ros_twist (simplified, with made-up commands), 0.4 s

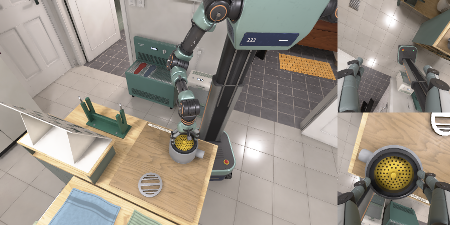R 354 -336 141, 1 0 -100, 10 -99 0, 102, tips 0 -60 146, 12 59 147, -12 59 148. L 315 327 536, 0 0 -100, 0 -100 0, 126, tips 0 75 145, 12 -74 147, -12 -74 147. Camera 845 -447 915, -65 3 -76, 2 100 2

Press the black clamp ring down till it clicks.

right_twist: {linear: {x: -0.001, y: 0.002, z: -0.027}, angular: {x: 0.00, y: 0.01, z: 0.00}}
right_gripper: {position: 0.109}
right_thumb: {thumb_x: 0.000, thumb_y: 0.000, thumb_z: 0.000}
right_index: {index_x: 0.000, index_y: 0.000, index_z: 0.000}
right_middle: {middle_x: 0.000, middle_y: 0.000, middle_z: 0.000}
left_twist: {linear: {x: -0.002, y: 0.001, z: 0.000}, angular: {x: 0.00, y: 0.00, z: 0.00}}
left_gripper: {position: 0.126}
left_thumb: {thumb_x: 0.000, thumb_y: 0.000, thumb_z: 0.000}
left_index: {index_x: 0.000, index_y: 0.000, index_z: 0.000}
left_middle: {middle_x: 0.000, middle_y: 0.000, middle_z: 0.000}
